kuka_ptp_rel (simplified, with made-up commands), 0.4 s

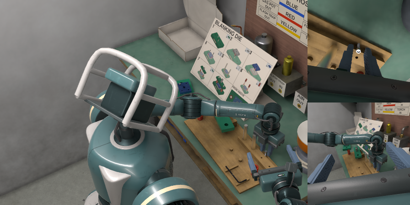R joints 25 19 18 123 -83 88 -34, 414 -166 336, 32 95 -7, 94 -31 11, 110. L joints 68 1 -62 50 -125 95 57, 577 33 52, 0 0 -100, 28 -96 0, 24. Torso joints 358. Base. Camera -130 -765 1275, 23 70 -67, 92 -39 -9

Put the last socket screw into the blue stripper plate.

L: PTP_REL {A1 0.07, A2 0.01, A3 -0.05, A4 0.05, A5 0.09, A6 0.06, A7 -0.47}
L: GRIP(0.0)
